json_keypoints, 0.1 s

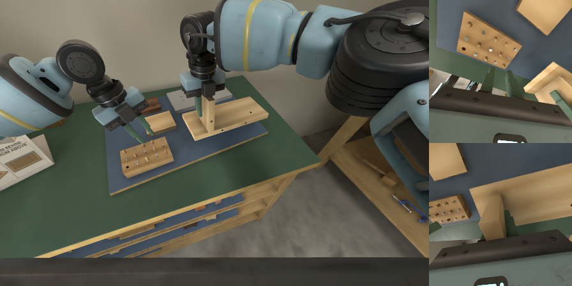R 586 33 147, -3 3 -100, 44 -90 -4, 18. L 500 199 130, -3 -26 -96, 67 -72 18, 24. Base. Head 0 50. Camera 187 0 466, 64 0 -77, 0 -100 0
{"right": {"points": [588.6, 29.7, 266.5, 577.3, 50.4, 147.3, 593.8, 16.5, 145.8]}, "left": {"points": [502.8, 231.0, 245.8, 514.5, 183.3, 134.0, 485.0, 215.5, 126.0]}, "base": [0.0, 0.0, 0.000], "head": [-0.001, 0.873]}

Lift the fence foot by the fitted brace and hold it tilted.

{"right": {"points": [587.3, 11.5, 328.6, 574.1, 31.8, 210.7, 582.2, 13.7, 208.3]}, "left": {"points": [491.0, 201.1, 231.8, 501.7, 171.5, 114.1, 479.3, 207.3, 110.7]}}
